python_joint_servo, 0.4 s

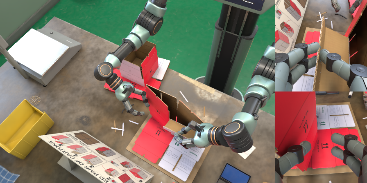R joints 29 11 62 63 -93 -2, 576 -146 173, 3 81 -59, 100 -3 2, 30, tips 0 -24 146, 12 23 147, -12 23 147. L joints 38 -1 68 47 -95 16, 628 61 256, 9 -73 -68, -99 -11 -1, 0, tips 0 4 144, 12 -9 146, -12 -8 146. Torso joints 893. Base. Camera 943 203 1151, -37 -36 -85, -55 83 -12
right.servo_j([0.510, 0.196, 1.087, 1.108, -1.627, -0.029])
right.gripper.move(0.030)
right.move_thumb(0.000, -0.024, 0.146)
right.move_index(0.012, 0.023, 0.147)
right.move_middle(-0.012, 0.023, 0.147)
left.servo_j([0.660, -0.011, 1.189, 0.816, -1.661, 0.273])
left.gripper.move(0.000)
left.move_thumb(0.000, 0.004, 0.144)
left.move_index(0.012, -0.009, 0.146)
left.move_middle(-0.012, -0.008, 0.146)
torso.move(0.893)
base.move(0.000, 0.000, 0.000)

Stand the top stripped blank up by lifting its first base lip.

right.servo_j([0.289, 0.165, 1.419, 1.105, -1.640, 0.096])
left.servo_j([0.621, -0.011, 1.244, 0.802, -1.621, 0.298])
left.move_thumb(0.000, -0.025, 0.124)
left.move_index(0.012, 0.017, 0.131)
left.move_middle(-0.012, 0.016, 0.132)
